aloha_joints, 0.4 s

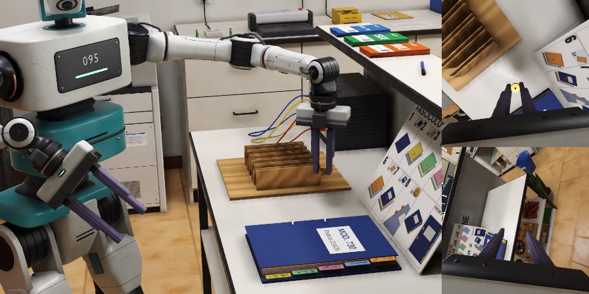R joints 48 83 -56 132 -125 43 109, 495 -261 212, 70 31 -65, -45 -51 -73, 60. L joints 75 52 -75 72 -100 90 123, 539 400 113, -1 0 -100, 97 25 -1, 22. Torso joints 380. Base. Camera 1401 -1137 786, -58 75 -33, 80 60 -4
[1.304, 0.916, -1.304, 1.258, -1.741, 1.577, 2.149, 0.17, 0.838, 1.457, -0.975, 2.301, -2.174, 0.748, 1.905, 0.47, 0.380, 0.000, 0.000, 0.000]

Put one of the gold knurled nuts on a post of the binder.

[1.303, 0.924, -1.303, 1.268, -1.741, 1.575, 2.151, 0.00, 0.840, 1.451, -0.973, 2.302, -2.175, 0.756, 1.908, 0.47, 0.380, 0.004, 0.000, -0.026]
